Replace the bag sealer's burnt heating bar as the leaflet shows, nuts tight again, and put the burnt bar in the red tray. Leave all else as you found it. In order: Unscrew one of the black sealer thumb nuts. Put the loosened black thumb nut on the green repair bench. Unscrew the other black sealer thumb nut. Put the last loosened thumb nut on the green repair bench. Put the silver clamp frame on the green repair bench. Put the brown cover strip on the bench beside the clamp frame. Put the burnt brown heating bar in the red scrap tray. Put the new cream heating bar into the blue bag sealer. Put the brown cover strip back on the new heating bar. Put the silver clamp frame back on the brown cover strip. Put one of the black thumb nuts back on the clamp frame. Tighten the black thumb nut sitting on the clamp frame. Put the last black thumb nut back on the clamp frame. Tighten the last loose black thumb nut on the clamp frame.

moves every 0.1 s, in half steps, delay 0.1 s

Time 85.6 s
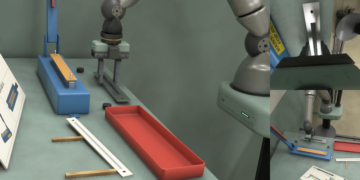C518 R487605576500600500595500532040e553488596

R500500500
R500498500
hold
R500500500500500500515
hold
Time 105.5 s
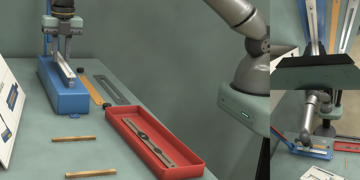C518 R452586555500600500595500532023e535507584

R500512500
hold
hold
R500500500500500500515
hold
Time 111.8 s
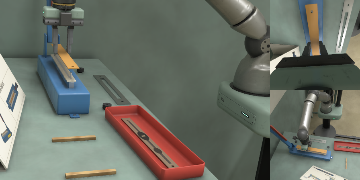C518 R452579557501600500594499533029e535506586

hold
hold
R500506500
R502510501
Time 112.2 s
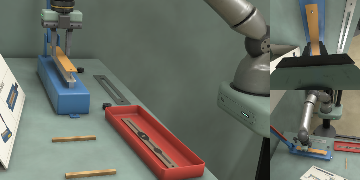C518 R451581557500600500594500533029e535506586

R502512501
R500512500
R500516500
R500518500
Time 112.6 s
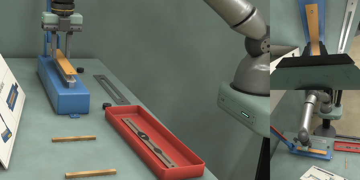C518 R451584557500600500594500533029e535507586

R500516500
R500514500
R500508500
hold
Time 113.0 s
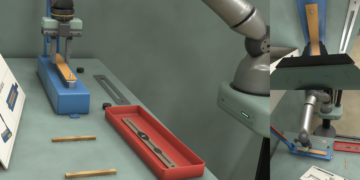C518 R451587557500600500594500533029e534508586

hold
R500504500500500500515
hold
hold
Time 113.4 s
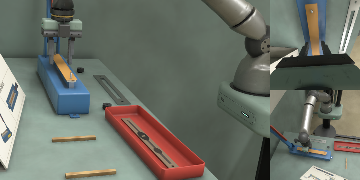C518 R451588557500600500594500533044e534508586

hold
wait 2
R500478500
R502458501
R513448505
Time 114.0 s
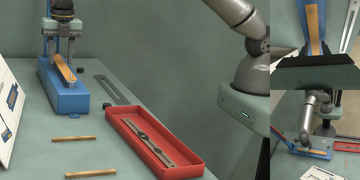C518 R451586557500600500594500533044e534507586

R527452513500500500503
R550468526
R567488536
R578498541
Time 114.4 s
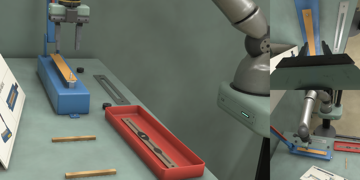C518 R455577559500600500594500533047e541499589

R583500544500500500504
R583504544
R579514542
R567540536
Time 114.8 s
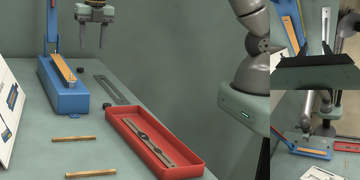C518 R475577569499600500594501533051e556486594

R552566527
R527584513
R509586505
R502576501
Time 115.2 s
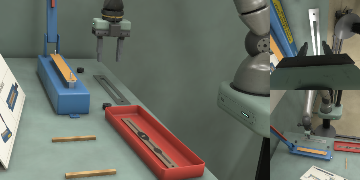C518 R486587575499600500594501533051e560483597

R502554501
R500528500
hold
hold
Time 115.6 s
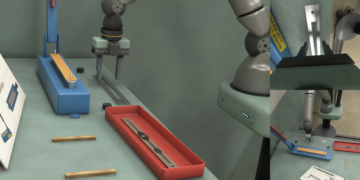C518 R487602575500600500594500533051e554487597

hold
R502512501
R502524501
R502524501
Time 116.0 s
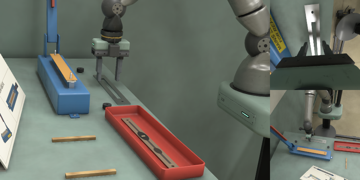C518 R487604576500600500594500533051e554487597

R500518500
R500510500
R500506500
hold
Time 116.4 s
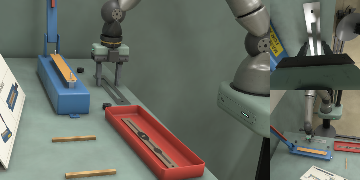C518 R487607576500600500594500533051e552489597

hold
R500500500500500500460
R500500500500500500460
R500500500500500500460
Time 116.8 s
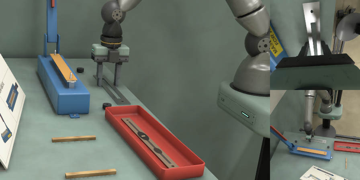C518 R487608576500600500594500533045e552489597

R500500500500500500490
R500500500500500500490
R500500500500500500490
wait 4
R500470500
R500440500
R500412500
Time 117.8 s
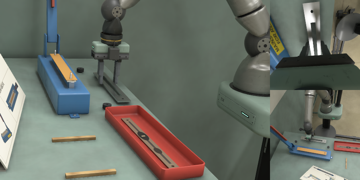C518 R487606576500600500594500533040e553488597

R497400498
R483396490
R465408480
R440438468
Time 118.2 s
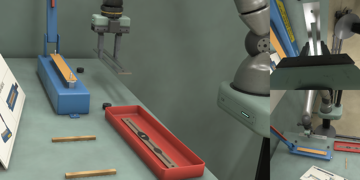C518 R485585575499600500594501533040e562482596

R419468457
R407490452
R407498452
R414500454
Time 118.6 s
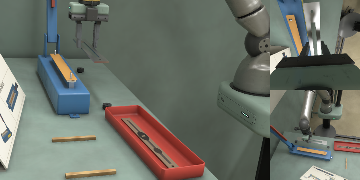C518 R467576565500600500594500533040e551490593

R422506459
R445522471
R469534482
R488522493
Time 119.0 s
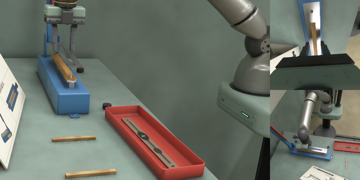C518 R452579557500600500594500533040e537504587

R497506498
hold
hold
R502502501
R502506501
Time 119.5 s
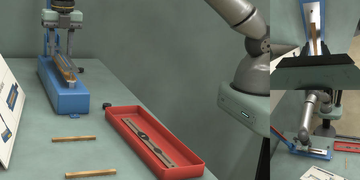C518 R451581557500600500594500533040e535506586

R500510500
R500512500498500499500
R500518500
R500522500
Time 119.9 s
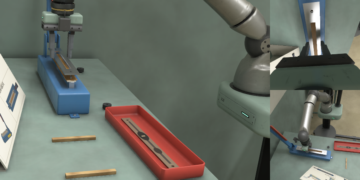C518 R451583557500600500594500533040e535507586

R500516500
hold
hold
R500502500500500500515
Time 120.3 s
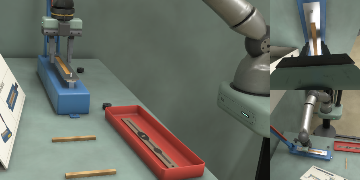C518 R451587557500600500594500533040e534507586

hold
hold
hold
hold
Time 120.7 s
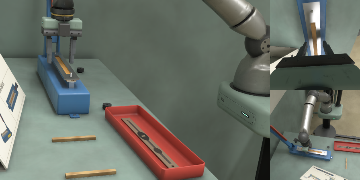C518 R451587557500600500594500533055e534507586

hold
R500480500
R504462497
R514452487500492500500
R528454475500484500496
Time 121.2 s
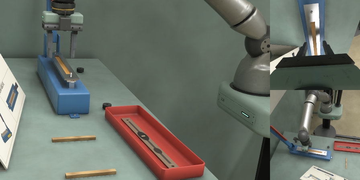C518 R451583557500600500594500533055e535506586

R550468457500474500500
R567490442501464498497
R575500432501458498500
R579500430500456500497
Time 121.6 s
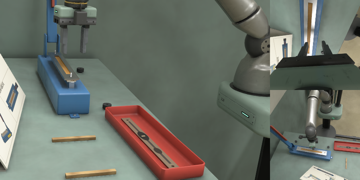C518 R461576548500600500586500551047e542499584

R580498428500456500500
R580504428500456500500
R574524434500460500500
R565546442500464500500
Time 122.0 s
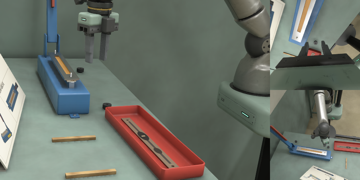C518 R479577532500600500564500577044e550491581

R542574462499476497500
R520592481498490499497
R506586494500496500497
R503564499
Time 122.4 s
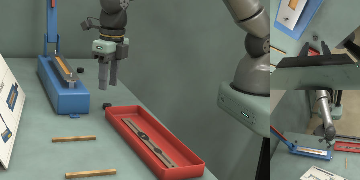C518 R489594523500600500549500587041e548493578

R500534500
hold
hold
hold
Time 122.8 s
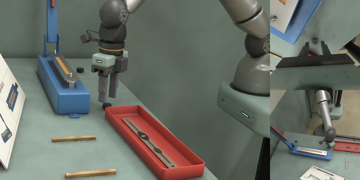C518 R489601523500600500548500588041e545496577

hold
R501512503
R501524503
R500530500
R500528500
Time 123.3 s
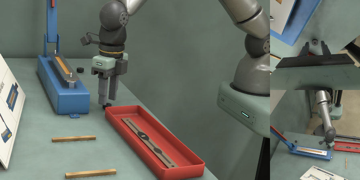C518 R489603523500600500548500588041e545497576

R500518500
hold
R500500500
R499500502500500500460
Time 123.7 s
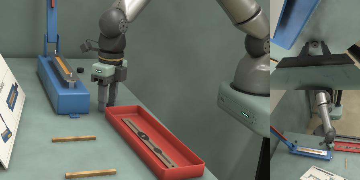C518 R489607523500600500548500588041e543499576

hold
hold
hold
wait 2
R500472500
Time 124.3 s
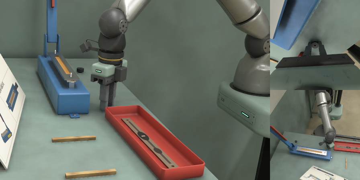C518 R489607523500600500548500588023e543499576

R500442500
R500418500
R498408499
R488402498500492500500
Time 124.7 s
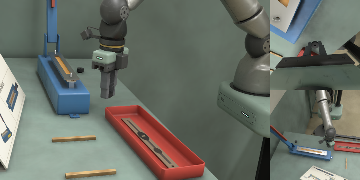C518 R489596523500600500548500588023e547494578

R471410498500480500500
R441436494499462497500
R418464491501444498500
R409490490500440500500
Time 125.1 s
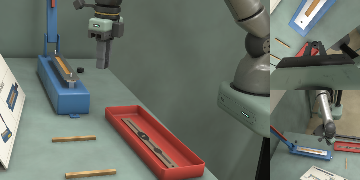C518 R482577522500600500534500594023e548493579

R418506491499446502500
R442526493499460502500
R468538496500478500500
R487526499
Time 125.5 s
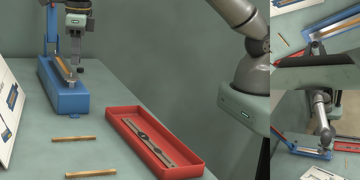C518 R465578521501600500495500600023e536507576

R496512500499498502500
hold
R500498500500500500500
hold
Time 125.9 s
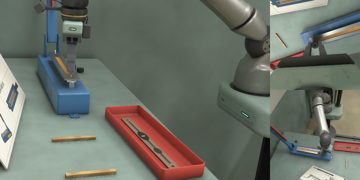C518 R464581520500600500491500600023e535509575

hold
R500504500
R501508498
R501512498
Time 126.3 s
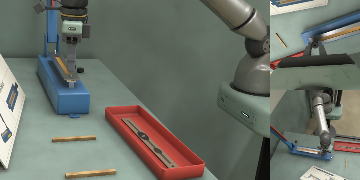C518 R463581520500600500491500600023e534509575

R500514500
R500514500
R500514500
hold
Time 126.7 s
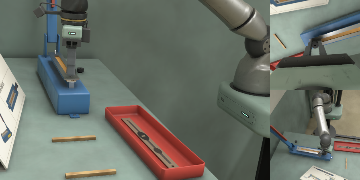C518 R464584520500600500491500600023e534510575

hold
R500504500500516500500
R500504500500536500500
R500504500500566500500
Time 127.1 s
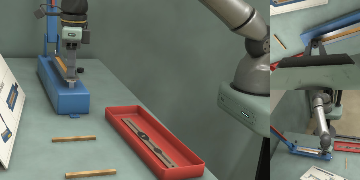C518 R464584520500600500493500600023e534510575

R500504500500594500500
R500504500500608500500
R498504499500610500500
R498504499500610500500
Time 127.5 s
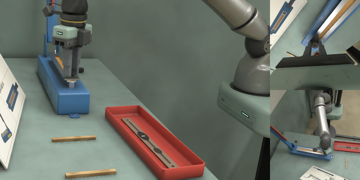C518 R464584520500600500547500588023e536508572

R498504499500610500500
R498504499500610500500
R498504499500610500500
R498504499500610500500
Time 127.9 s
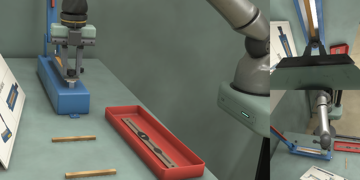C518 R464585520500600500599500514023e539507567

R498504499500610500500
R498504499500610500500
R498504499500608500500
R498504499500610500500
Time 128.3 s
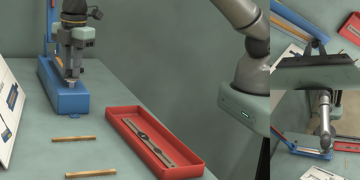C518 R464585520500600500577500436023e541506563

R498504499500610500500
R498504499500610500500
R498504499500610500500
R498504499500610500500
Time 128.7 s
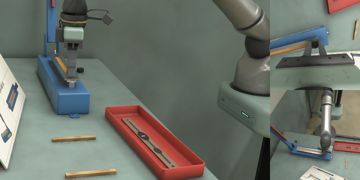C518 R464585520500600500504500400023e543506558

R497504501500610500500
R497504501500610500500
R497504501500610500500
R497504501500610500500
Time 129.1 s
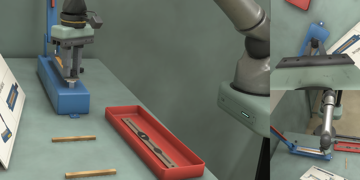C518 R464585520500600500429500430023e545506554

R497504501500610500500
R497504501500610500500
R497504501500610500500
R497504501500610500500
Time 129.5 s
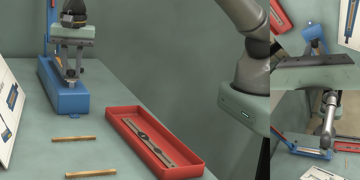C518 R464585520500600500400500506023e547508549

R499502502500602500500
R500502500502564501500
hold
R500502500500504500500
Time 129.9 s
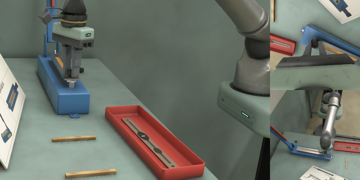C518 R464585520500600500424500565023e549509545

hold
R499502502500500500511
hold
R498502499
